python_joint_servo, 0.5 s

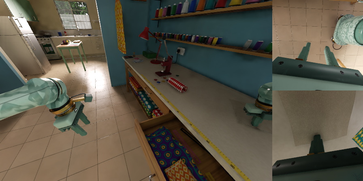R joints 97 85 -92 68 111 -101 49, 402 -705 156, -12 -21 -97, -54 -80 24, 0. L joints 99 49 -80 115 126 -103 8, 486 166 226, 1 -22 -98, -100 0 -1, 44. Torso joints 197. Base. Head -10 35. Camera 217 -14 588, 81 -14 -57, -17 -98 0
right.servo_j([1.685, 1.489, -1.607, 1.188, 1.934, -1.754, 0.863])
right.gripper.move(0.000)
left.servo_j([1.724, 0.853, -1.388, 2.003, 2.192, -1.801, 0.136])
left.gripper.move(0.044)
torso.move(0.197)
base.move(0.000, 0.000, 0.000)
head.move(-0.174, 0.612)

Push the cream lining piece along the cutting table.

right.servo_j([1.682, 1.487, -1.607, 1.192, 1.943, -1.755, 0.876])
left.servo_j([1.725, 0.851, -1.388, 2.002, 2.192, -1.801, 0.137])
head.move(-0.176, 0.612)
